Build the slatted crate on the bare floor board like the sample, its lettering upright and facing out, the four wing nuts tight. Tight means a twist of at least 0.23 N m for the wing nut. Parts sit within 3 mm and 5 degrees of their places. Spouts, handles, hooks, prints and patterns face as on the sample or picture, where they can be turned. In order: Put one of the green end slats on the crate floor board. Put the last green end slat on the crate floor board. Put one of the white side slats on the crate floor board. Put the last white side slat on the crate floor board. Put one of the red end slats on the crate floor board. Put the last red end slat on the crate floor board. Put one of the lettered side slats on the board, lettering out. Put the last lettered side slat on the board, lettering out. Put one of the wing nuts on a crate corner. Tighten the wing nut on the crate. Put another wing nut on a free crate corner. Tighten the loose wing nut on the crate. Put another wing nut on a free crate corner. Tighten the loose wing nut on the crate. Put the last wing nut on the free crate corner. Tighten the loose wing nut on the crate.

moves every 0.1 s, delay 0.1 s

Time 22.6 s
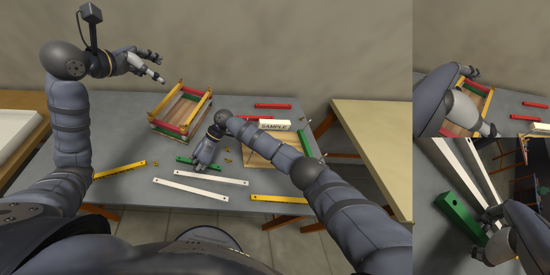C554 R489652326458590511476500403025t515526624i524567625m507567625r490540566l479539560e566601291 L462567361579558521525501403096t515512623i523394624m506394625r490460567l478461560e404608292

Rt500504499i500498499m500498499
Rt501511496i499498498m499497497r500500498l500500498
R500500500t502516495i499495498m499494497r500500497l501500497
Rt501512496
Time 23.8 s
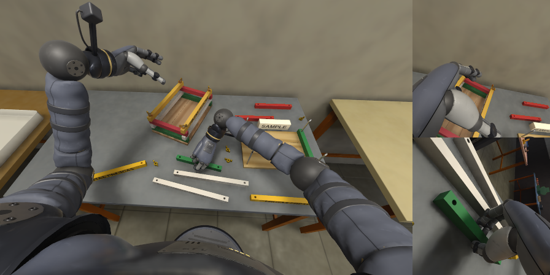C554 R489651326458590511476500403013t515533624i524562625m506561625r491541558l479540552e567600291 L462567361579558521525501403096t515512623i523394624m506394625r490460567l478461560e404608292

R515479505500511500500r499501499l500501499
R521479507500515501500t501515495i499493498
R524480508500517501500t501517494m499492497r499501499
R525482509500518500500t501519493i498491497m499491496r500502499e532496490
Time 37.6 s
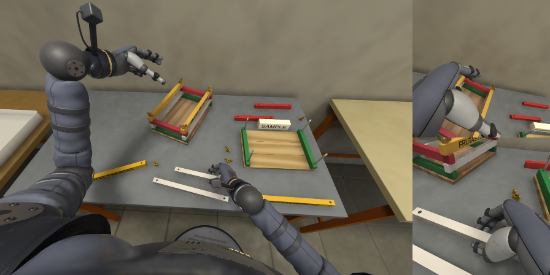C554 R502653310445583509517500599013t516534623i523563625m506562624r491540559l479540553e580630224 L462567361579558521525501403096t515512623i523394624m506394625r490460567l478461560e404608292

R505473501500499500500t500511497i499494499m500496499l500501499
R511463503r499501499
R521458505500498500500t501513496i499493498m500494498l500501499
R531460506500497500500t502515495i499492497m500493497r499501499l500501499
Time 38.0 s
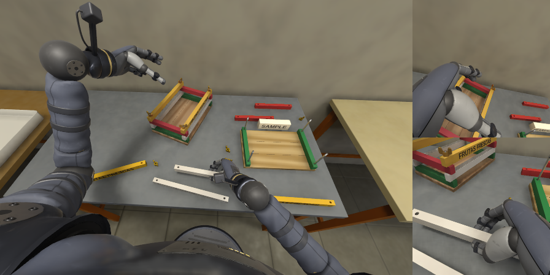C554 R505640310445583509516500599013t515534623i523563625m506563625r490541557l479541552e584628230 L462567361579558521525501403096t515512623i523394624m506394625r490460567l478461560e404608292

R539464507500497500500t502517494i499491497m499492497r500502499
R543469508500497500500
R546474509501496500500t502518493i499490497m499491496
R548477510501496500500
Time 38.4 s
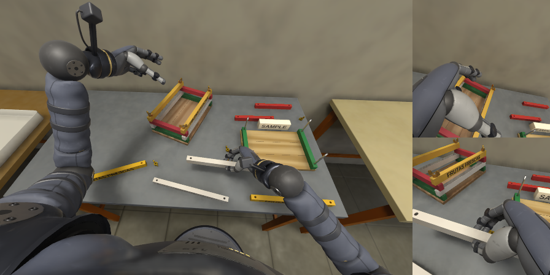C554 R522626314445583507511499599013t515534623i524562625m506562625r490543556l478541551e600619234 L462567361579558521525501403096t515512623i523394624m506394625r490460567l478461560e404608292

R549481510500496500500e545464496
R550485510500496500500
R551488510500496500500
R551490510500496501500
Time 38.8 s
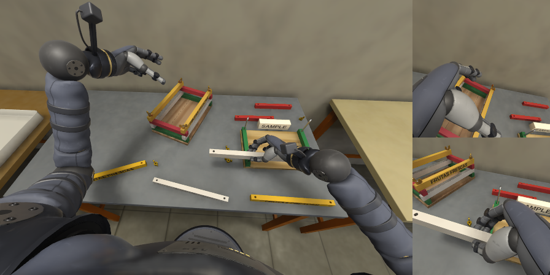C554 R543618318445583504505499600012t515534623i524562625m506562624r490543556l478541551e617603230 L462567361579558521525501403096t515512623i523394624m506394625r490460567l478461560e404608292

R551492510500496501500
R551496510501496500500
R548502509501496500500
R542507508500497500500
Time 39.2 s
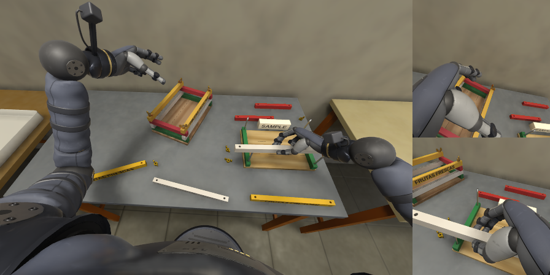C554 R565616322445583501499498600012t515534623i524562625m506562624r490543556l478541551e626590225 L462567361579558521525501403096t515512623i523394624m506394625r490460567l478461560e404608292

R528511505500498500500
R514512503
R504508501
hold
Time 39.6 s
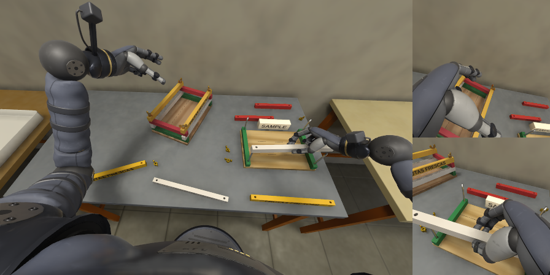C554 R575620324444583500496498600012t515534623i524562625m506562624r490543556l478541551e627590224 L462567361579558521525501403096t515512623i523394624m506394625r490460567l478461560e404608292

hold
hold
R500500499500501499500t503518494i498490497
R500501499500502499500
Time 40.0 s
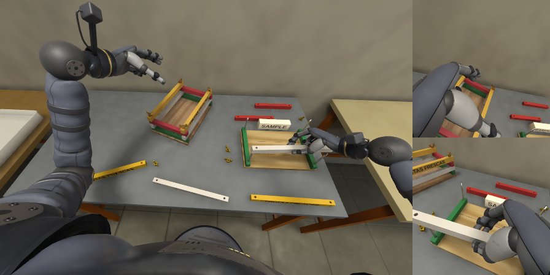C554 R575620324445583500497498600012t515534623i524562625m506562624r490543556l478541551e627589223 L462567361579558521525501403096t515512623i523394624m506394625r490460567l478461560e404608292

R499502499500504499500
R498503499499505499500
R499505499499504499500
R500507499
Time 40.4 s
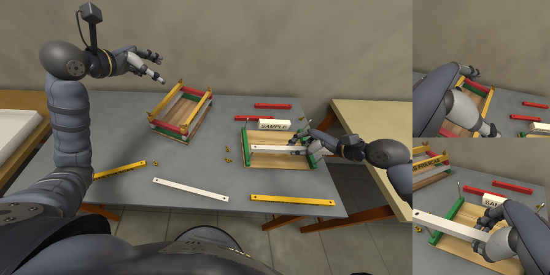C554 R575622324446584503503499600013t515534624i524562625m506562624r490543556l478541551e627589223 L462567361579558521525501403096t515512623i523394624m506394625r490460567l478461560e404608293

R500507499500501500500
R500506500
hold
hold
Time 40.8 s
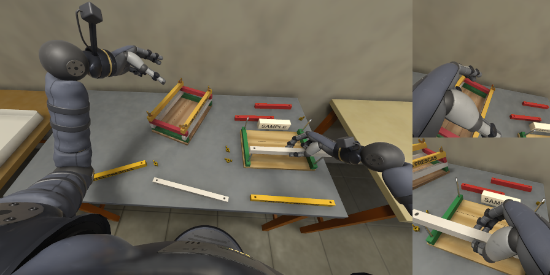C554 R575624324446584503504499600012t515534624i524562625m506562624r490543556l478541551e626590222 L462567361579558521525501403096t515512623i523394624m506394625r490460567l478461560e404608292

hold
R500500499502499500500
R500500498504499500500
R500506498
R500511499
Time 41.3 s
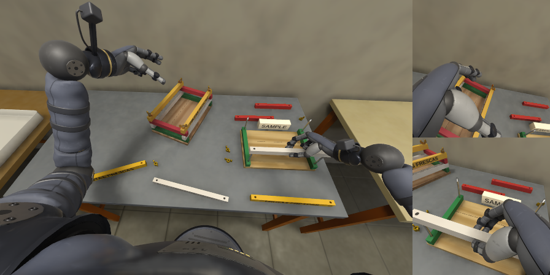C554 R575625323446584505503495600013t515534624i524562625m506562624r490543556l478541551e626590220 L462567361579558521525501403096t515512623i523394624m506394625r490460567l478461560e404608292

R500513500
R500513500
R500517500499500500500
R499523500
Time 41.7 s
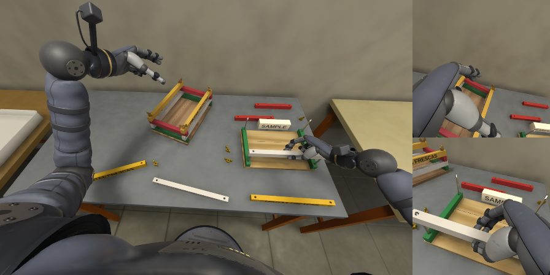C554 R575630323446584505503495600012t515534624i524562625m506562624r490543556l478541551e625593220 L462567361579558521525501403096t515512623i523394624m506394625r490460567l478461560e404608292

R500525501498500500500
R500524501
R500518501499500500500
R500512500t502513495i498492497m500493497
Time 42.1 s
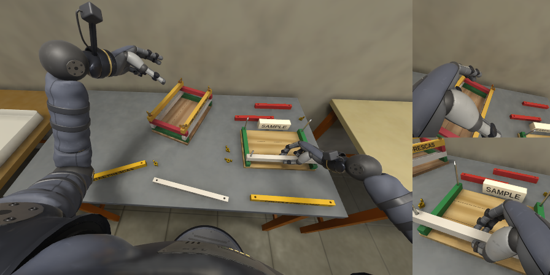C554 R575641324446584503502498600012t515534624i524562625m506562624r490543556l478541551e622597221 L462567361579558521525501403096t515512623i523394624m506394625r490460567l478461560e404608292

R500505500t501505499i499497499m500498499
R500502500t500499500i500501500m500501500
R500500500t500498500i501502500m500502500
Rt500497500i501503500m500503500
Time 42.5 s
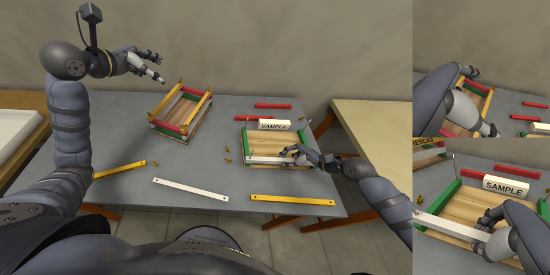C554 R575643324446584503502498600016t515532624i523564625m506564625r490543556l478541551e621598221 L462567361579558521525501403096t515512623i523394624m506394625r490460567l478461560e404608293

Rt500496500i500504500m500504500
Rt500494500i500504500m500504500r500498504l500500503
Ri500503500r500499504l500499503
Rt500496500m500502500r500498507l501498506
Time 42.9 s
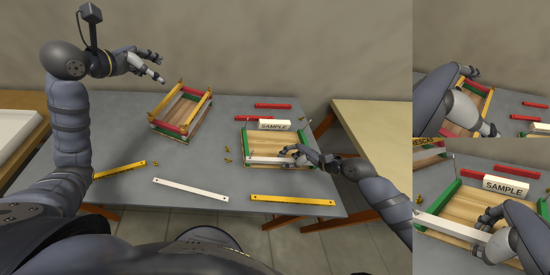C554 R575643324446584503503498600026t515526624i524568625m506568625r490541559l478541553e621598221 L462567361579558521525501403096t515512623i523394624m506394625r490460567l478461560e404608293

Rl500499505
Rr500500503
Rr500500502l500500502
Rr500500502
hold
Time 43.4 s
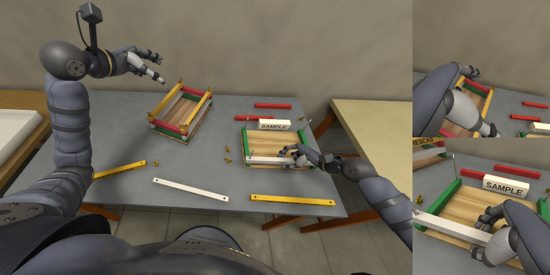C554 R575643324446584503503498600029t515524624i524569625m506569625r490540565l478540559e621598221 L462567361579558521525501403096t515512623i523394624m506394625r490460567l478461560e404608292

Rr500500501l501500501
R500499500
R500493500
R499485500
R495474502
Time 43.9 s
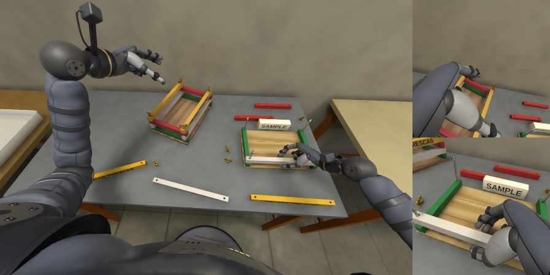C554 R575640324446584503503498600029t515524624i524569625m506569625r490540566l479540559e622597221 L462567361579558521525501403096t515512623i523394624m506394625r490460567l478461560e404608292

R489464505
R478462511500501500500
R467466515499502500500
R458473516499503500500
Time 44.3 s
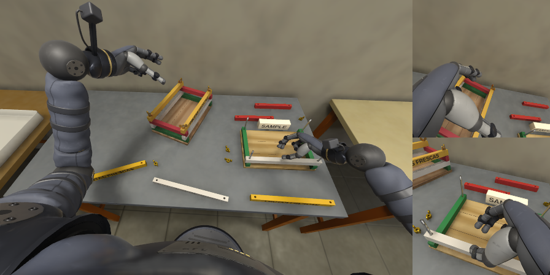C554 R566625328446584503504499600029t515524624i524569625m506569625r490540566l479540559e622598228 L462567361579558521525501403096t515512623i523394624m506394625r490460567l478461560e404608293

R453480514500503500500
R450487511500503501500
R448492508500503501500
R447496504500503500500
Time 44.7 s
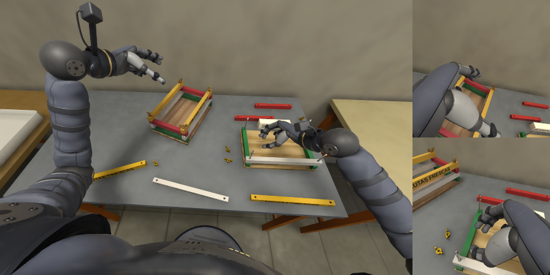C554 R545619333446584506509499600029t515524624i524569625m506569625r490540566l479540559e612607243 L462567361579558521525501403096t515512623i523394624m506394625r490460567l478461560e404608293

R446499500500503500500
R447502495500503500500
R448504491500503501500
R449507486500503501500
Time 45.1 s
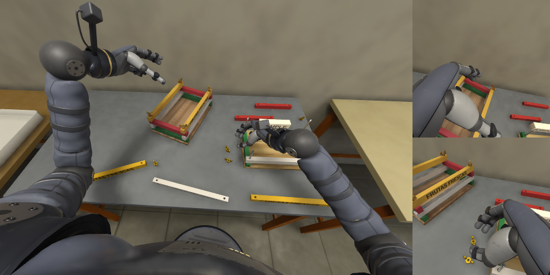C554 R523619332446584508513499599029t515524624i524569625m506569625r490540566l479540559e597617252 L462567361579558521525501403096t515512623i523394624m506394625r490460567l478461560e404608292

R450509482500503500500
R453511478500503500500
R455512474500503500500
R458514470500503500500
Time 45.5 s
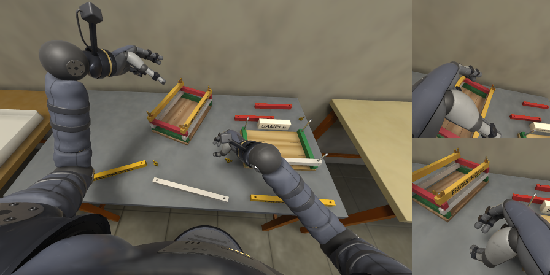C554 R502624323446583510518499598029t515524624i524569625m506569625r490540566l479540559e580625251 L462567361579558521525501403096t515512623i523394624m506394625r490460567l478461560e404608292

R462516467500503500500
R466520464499504501500
R470522462499504501500e480511470
R476524464500503500500e488507470
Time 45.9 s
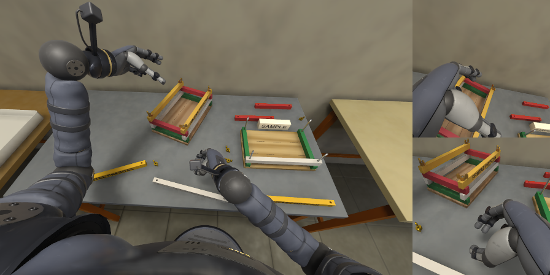C554 R487632308446583513523500597029t515524624i524569625m506569625r490540566l479540559e569631240 L462567361579558521525501403096t515512623i523394624m506394625r490460567l478461560e404608293

R483525469500502500500e494505471
R490522479e498503478
R495516489500501500500e501501487
R499509496
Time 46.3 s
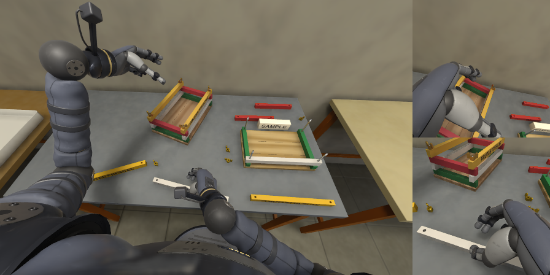C554 R482641298446583514526500597029t515524624i524569625m506569625r490540566l479540559e567633231 L462567361579558521525501403096t515512623i523394624m506394625r490460567l478461560e404608293

hold
hold
hold
R500506501
R499513501
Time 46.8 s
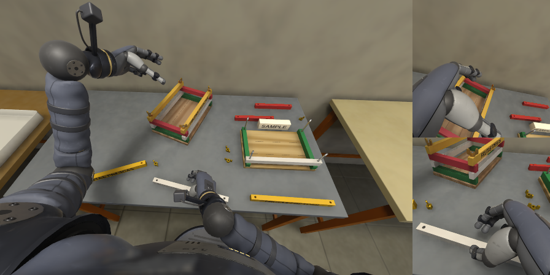C554 R482642298446583514526500597029t515524624i524569625m506569625r490540566l479540559e568633230 L462567361579558521525501403096t515512623i523394624m506394625r490460567l478461560e404608292

R500519500
R500520500500499501500
R500518500
R500514500
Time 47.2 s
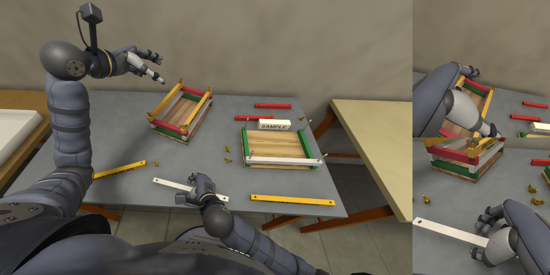C554 R482650298446583514525500597029t515524624i524569625m506569625r490540566l479540559e570632228 L462567361579558521525501403096t515512623i523394624m506394625r490460567l478461560e404608292

R500508500
R500503500
Rl500499500
Rt500507500i500492500m500493500
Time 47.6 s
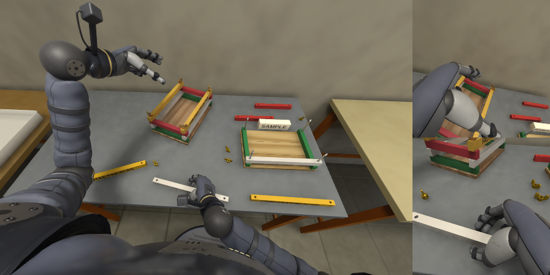C554 R482652298446583514525500597029t515524624i524569625m506569625r490540566l479539559e570632227 L462567361579558521525501403096t515512623i523394624m506394625r490460567l478461560e404608292

Rt500511501i500488500m500489501
Ri500492500m500490501
Rt500498500i500495500m500496500
Rt500505498i499496499
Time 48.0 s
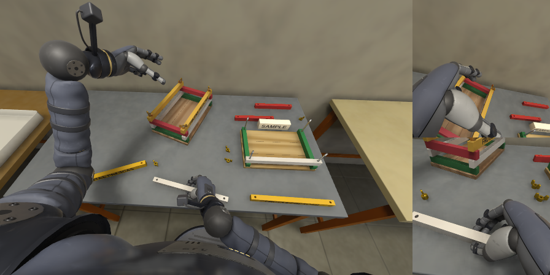C554 R482652298445583514525500597015t515530625i524561626m506561626r490540566l479539559e570632227 L462567361579558521525501403096t515512623i523394624m506394625r490460567l478461560e404608292

Rt501514495i498493497m500495497r500500498l500501498
Rt502523492i498491496m499493496r500500497l501500497
Rt502523492i498490496m499492496r500500497l501500497
Rr500500497l501500497
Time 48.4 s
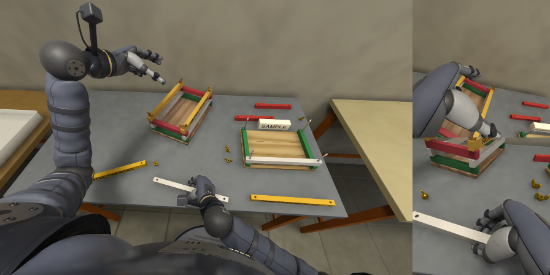C554 R482652298445583514525500597012t515532624i524560625m506560624r490540563l479539557e570632227 L462567361579558521525501403096t515512623i523394624m506394625r490460567l478461560e404608292

Rr500500497
Rr500500497l500500498
Rr500500497l500500498
hold
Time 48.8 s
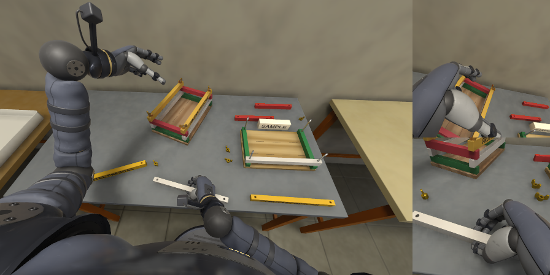C554 R482652298445583514525500597012t515532624i523560625m506560624r490540559l479539554e570632227 L462567361579558521525501403096t515512623i523394624m506394625r490460567l478461560e404608292

R500497500r500501498l500501498
R500491500e499500505
R500478503t502518494i499491497m500493497r499501498e496501510
R500465506t502515496i499492498m500495498l500501499e491501515
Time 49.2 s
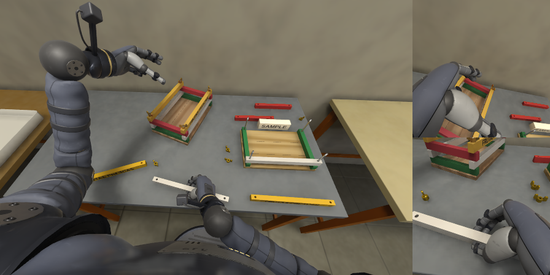C554 R482648299446583514525500597012t515532624i524560625m506560625r490541557l479540552e569632229 L462567361579558521525501403096t515512623i523394624m506394625r490460567l478461560e404608293

R500457514t502516495m500494498r499501499e487500524
R501456524500499500500t502518494i498491497m500493497l500501499
R504460533500498500500t502520493i498489496m500492496r500502499
R507465540500497500500t503521493m499491496
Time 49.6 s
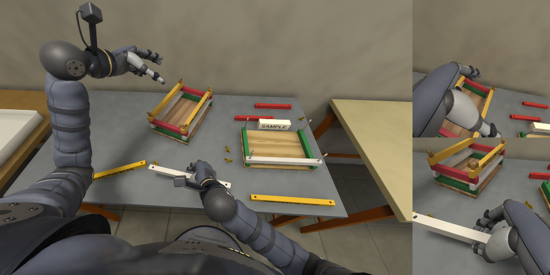C554 R482631308445583513524500597013t514532624i524560626m507560625r490542556l478541551e564632242 L462567361579558521525501403096t515512623i523394624m506394625r490460567l478461560e404608293

R511470544500497500500m499491496
R516475546500497500500e507485542
R521480546500497500500e524479545
R526484545501497500500e533474542
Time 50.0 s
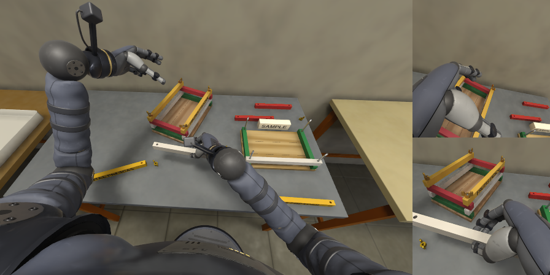C554 R488620327445583510519501598012t514532624i524560626m506560625r490543556l478542551e567625260 L462567361579558521525501403096t515512623i523394624m506394625r490460567l478461560e404608292

R531486544501497500500e532476531
R534489541500497500500e526480520
R537491538500498500500e524483513
R540492536500498500500
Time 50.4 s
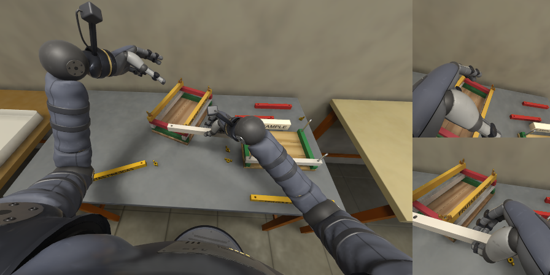C554 R502615345445583508515500599012t514532624i524560626m506560625r490543556l478542551e579616270 L462567361579558521525501403096t515512623i523394624m506394625r490460567l478461560e404608292

R543494533500498500500
R546496530501498500500
R548497526501497500500
R549497523
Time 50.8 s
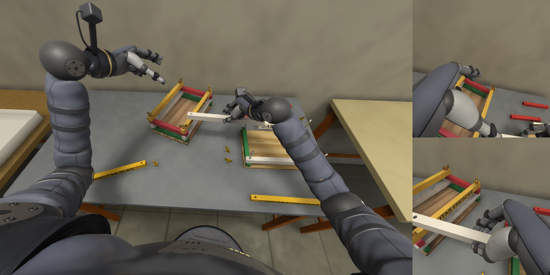C554 R522613358444583506511500599012t514532624i524560626m506560625r490543556l478542551e589610272 L462567361579558521525501403096t515512623i523394624m506394625r490460567l478461560e404608292

R550498520500498500500
R551500517500498500500
R552502513500498500500
R553502510500498500500
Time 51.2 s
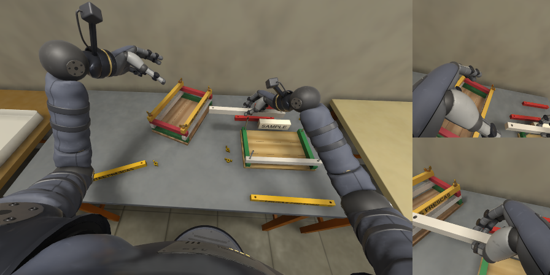C554 R543613365444583504507500600012t514532624i524560626m506560625r490543556l478542551e598605270 L462567361579558521525501403096t515512623i523394624m506394625r490460567l478461560e404608292

R554503507501498500500
R554505504501498500500
R551508501500498500500
R547510499
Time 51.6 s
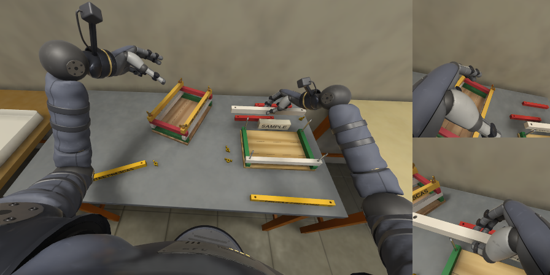C554 R566615367444583503504500600012t514532624i524560626m506560625r490543556l478542551e606601266 L462567361579558521525501403096t515512623i523394624m506394625r490460567l478461560e404608292

R537511498500499500500
R523511498
R511508499500499499500
R503504499
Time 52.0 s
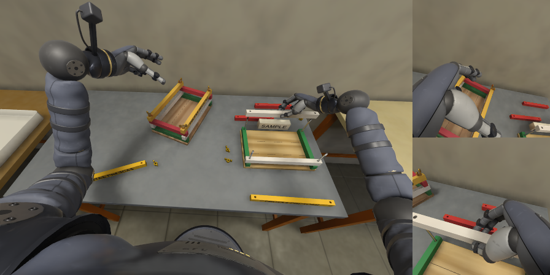C554 R577620367444583502503500600012t514532624i524560626m506560625r490543556l478542551e608600264 L462567361579558521525501403096t515512623i523394624m506394625r490460567l478461560e404608292

hold
hold
hold
R499502500500502500500
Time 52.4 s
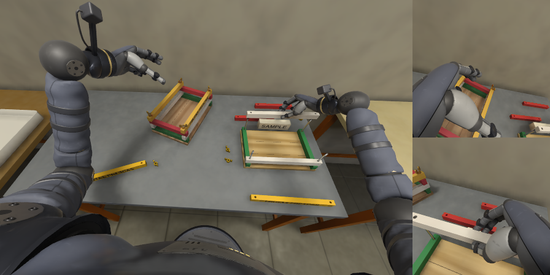C554 R577620366444583502503500600012t514532624i524560626m506560625r490543556l478542551e608600264 L462567361579558521525501403096t515512623i523394624m506394625r490460567l478461560e404608292

R498504500499503499500
R497506500
R498507500
R499508500500501500500
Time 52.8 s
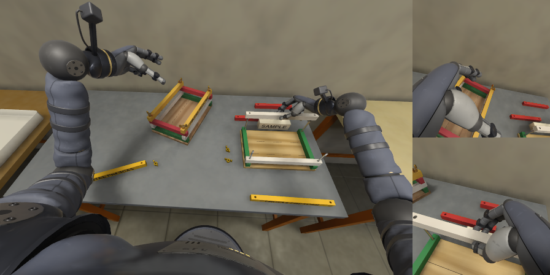C554 R577622367445583502505501600012t514532624i524560626m506560625r490543556l478542551e608601263 L462567361579558521525501403096t515512623i523394624m506394625r490460567l478461560e404608292

R500507500
hold
hold
hold
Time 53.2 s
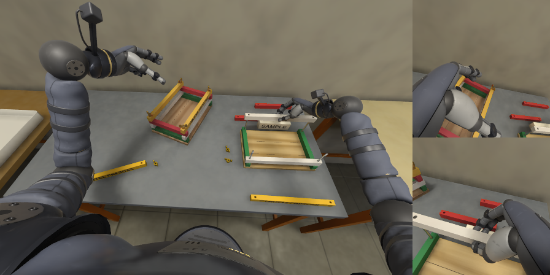C554 R577624367445583503506500600012t514532624i524560626m506560625r490543556l478542551e607602263 L462567361579558521525501403096t515512623i523394624m506394625r490460567l478461560e404608292

hold
R500499499502500500500
R500500498504499500500
R500506498
R500512499501500500500
R500513500
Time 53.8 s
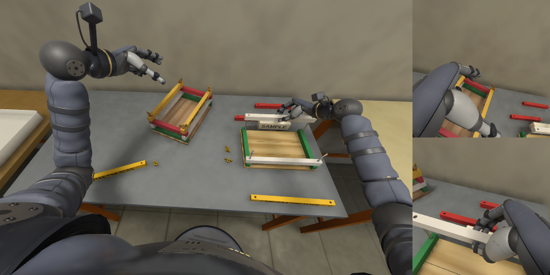C554 R577626366445583506505497600012t515532624i524560626m506560625r490543556l478542551e607603261 L462567361579558521525501403096t515512623i523394624m506394625r490460567l478461560e404608293

R500513500
R500517500499500500500
R500523500498500500500
R500526501498500500500
